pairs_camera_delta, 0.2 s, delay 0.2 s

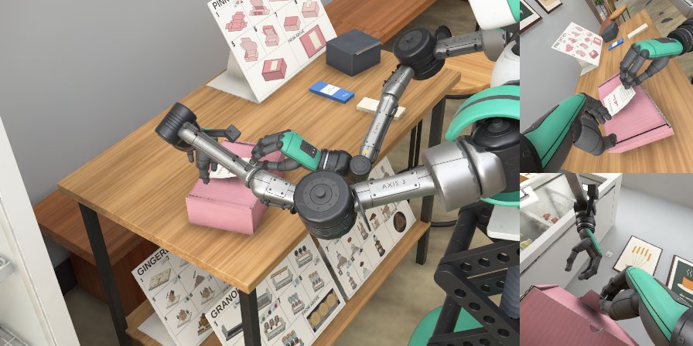R -7 -25 1534, -85 24 47, -47 -75 -46, 0, tips 15 41 124, 21 53 125, 4 52 125, -12 49 121, -27 51 109. L -109 -3 1479, 5 78 63, -20 62 -76, 27, tips 15 -26 124, 21 -68 126, 4 -68 125, -12 -68 121, -28 -70 109. Base. Camera 1040, -6 -78 -62

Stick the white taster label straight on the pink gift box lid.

R: position x=+4 y=+9 z=+6 rotation rx=+0.0 ry=+0.1 rz=+0.0 grip=+1 thumb thumb_x=+1 thumb_y=+10 thumb_z=-4 index index_x=-1 index_y=-6 index_z=-2 middle middle_x=+0 middle_y=-4 middle_z=-2 ring ring_x=+0 ring_y=+0 ring_z=+0 little little_x=+0 little_y=+0 little_z=+0 | L: position x=+0 y=+0 z=+0 grip=+1 thumb thumb_x=+0 thumb_y=+0 thumb_z=+0 index index_x=+0 index_y=+0 index_z=+0 middle middle_x=+0 middle_y=+0 middle_z=+0 ring ring_x=+0 ring_y=-1 ring_z=+0 little little_x=+0 little_y=+0 little_z=+0 | base forward=+0 left=+0 turn_left=+0.0
